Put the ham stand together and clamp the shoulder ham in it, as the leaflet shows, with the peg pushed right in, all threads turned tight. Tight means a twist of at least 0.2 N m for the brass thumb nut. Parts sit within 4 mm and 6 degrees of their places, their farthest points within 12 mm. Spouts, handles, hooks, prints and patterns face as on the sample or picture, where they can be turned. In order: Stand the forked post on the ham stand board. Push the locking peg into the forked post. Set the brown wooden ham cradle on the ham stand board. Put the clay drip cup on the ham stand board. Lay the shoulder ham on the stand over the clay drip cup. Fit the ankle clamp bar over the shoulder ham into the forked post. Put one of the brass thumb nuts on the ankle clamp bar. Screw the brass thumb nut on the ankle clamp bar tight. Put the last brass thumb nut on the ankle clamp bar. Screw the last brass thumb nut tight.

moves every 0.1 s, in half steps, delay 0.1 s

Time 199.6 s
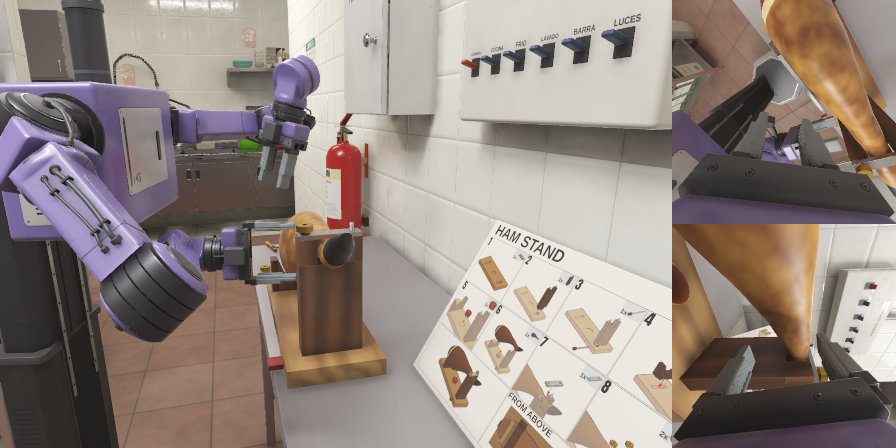C514 R479565450600501506500401516088e447549367 L464538484474596497576518437044e455509559

L457562624494526501500
L460566624496526500500e391518599
L461570622496526500500
L462574620495526497500
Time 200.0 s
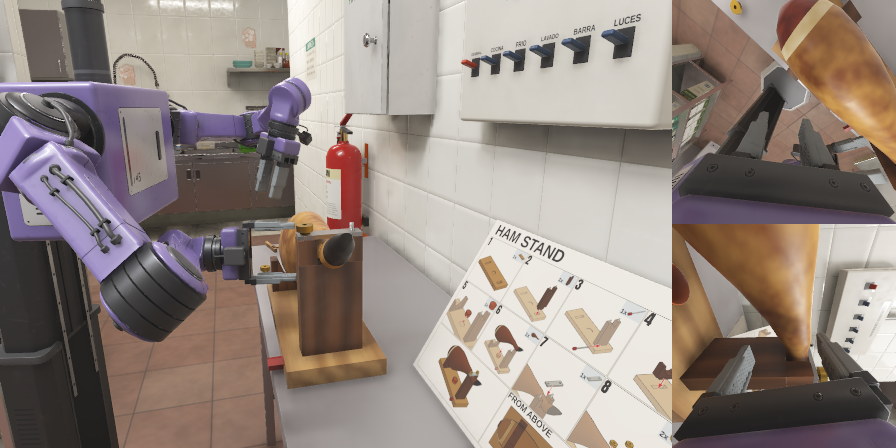C514 R479564450600501506500401516088e447549367 L458548504473596497566516427044e440512577

L462578620496524495500
L464580617495524492500
L466582615496524491500
L468584612497524489500
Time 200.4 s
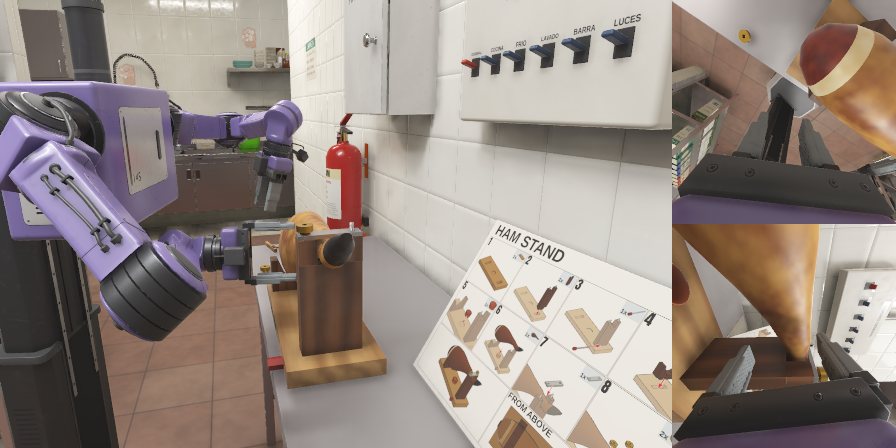C514 R479565450600501506500401516088e447549368 L453560522475597497556512418044e419513590

L470588609499526487500
L474590606498526485500
L475594604498526485500
L477598601497526482500
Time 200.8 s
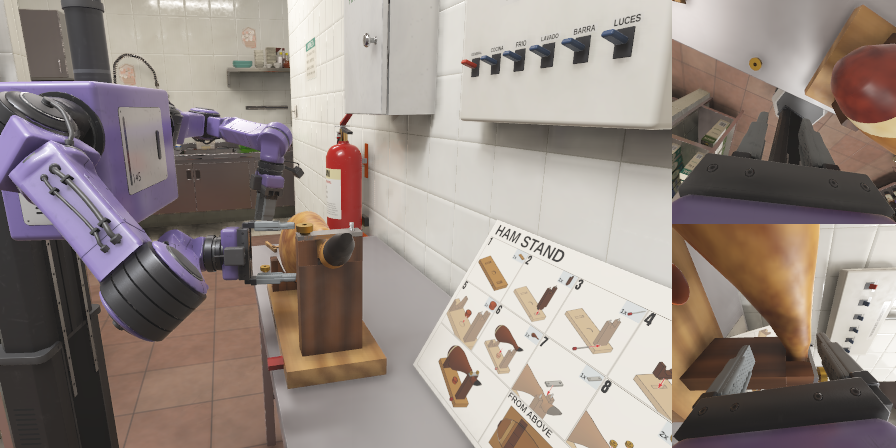C514 R479565450600501506500401516088e447549368 L448574540482598498545507411044e398509595

L477600597499526478500
L480598589500526477500
L483590577502524478500
L487570558502518482500
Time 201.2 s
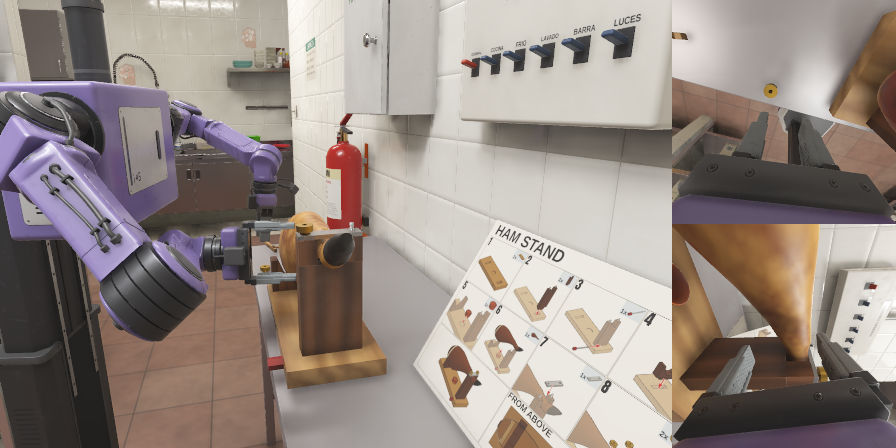C514 R479565450600501506500401516088e447549368 L445590555493600499532502405044e383504595

L493548538501514487500
L498528522
hold
hold
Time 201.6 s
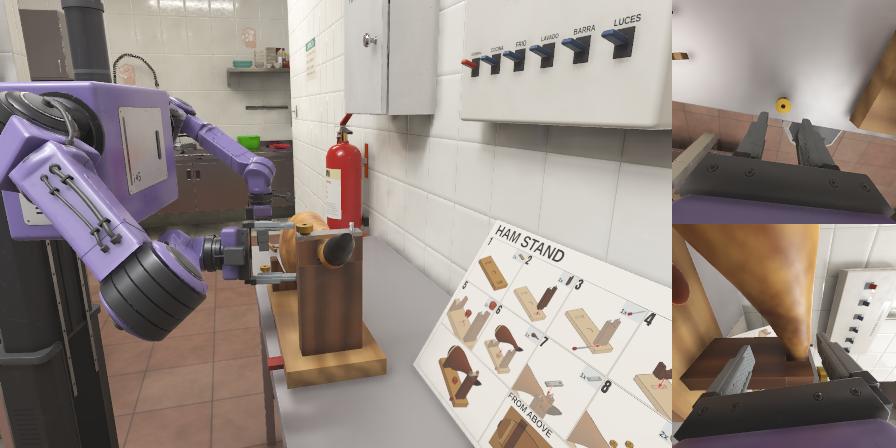C514 R479565450600501506500401516088e447549368 L444598561500600500525500403044e379503594

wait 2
L500506500
L500512500
L501526503
L501538503
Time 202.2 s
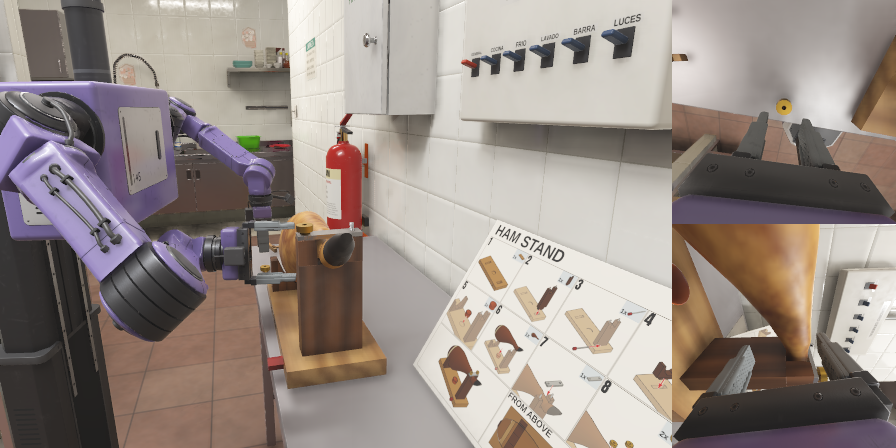C514 R479565450600501506500401516088e447549368 L444599561500600500525500403044e379503594

L502552504
L502560504
L503562502
L503556502
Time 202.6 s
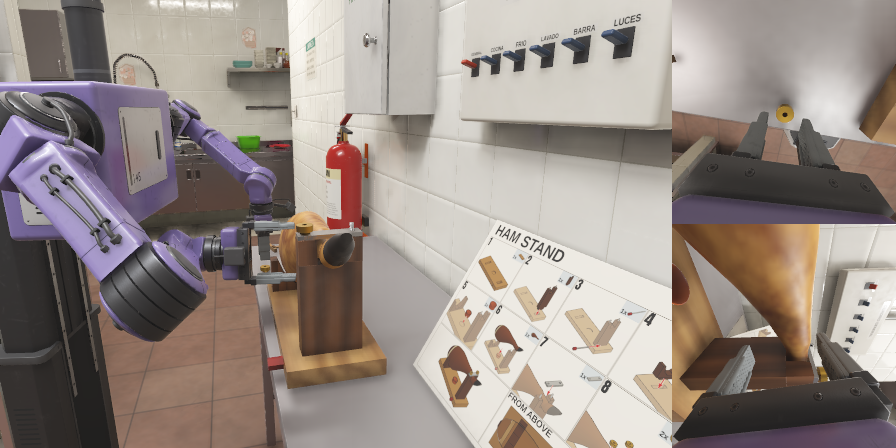C514 R479565450600501506500401516088e447549368 L444606562500600500525500403044e383505595

L502544501
L502528501
L499516502
hold
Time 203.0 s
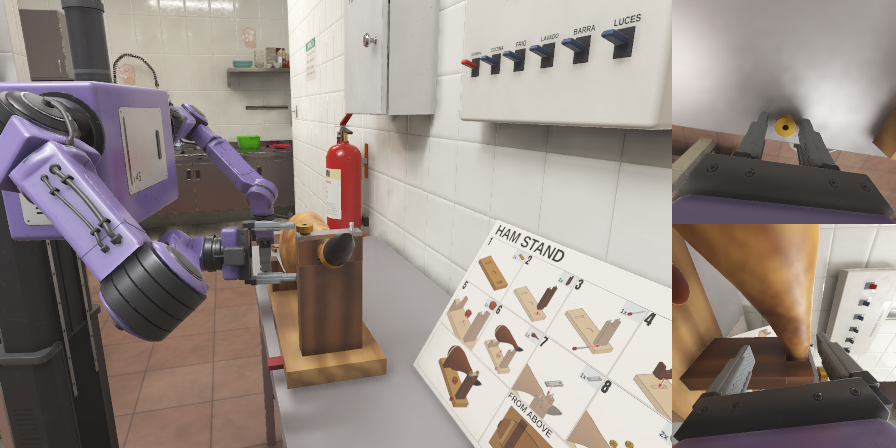C514 R479565450600501506500401516088e447549368 L445614562500600500525500403044e387508595

hold
hold
L500500500498500499478
hold
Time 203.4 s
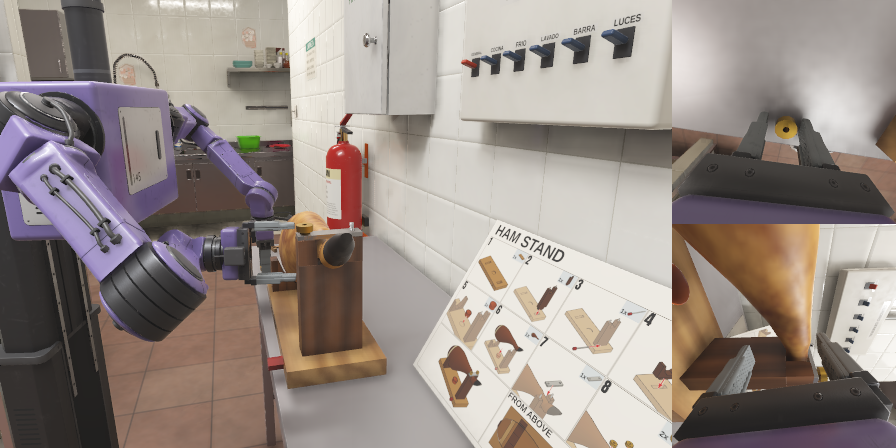C514 R479565450600501506500401516088e447549368 L445615562500600500525500403044e387508595

hold
L500500500500500500500
hold
L500500500502500501490
hold
